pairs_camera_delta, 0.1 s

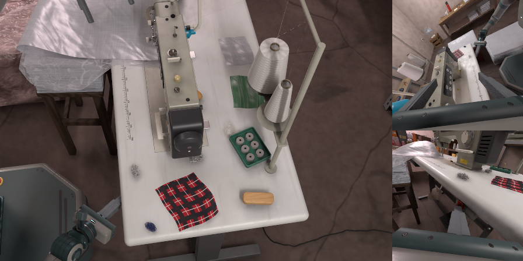R -240 223 1443, 49 -44 75, 83 49 -26, 0. L -258 -363 1319, 38 91 18, -91 34 22, 128. Camera 2053, 3 -50 -87

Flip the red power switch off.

R: position x=-6 y=-1 z=-4 rotation rx=+0.3 ry=-0.8 rz=-0.5 | L: position x=+0 y=-1 z=+1 rotation rx=+0.0 ry=+0.1 rz=+0.0
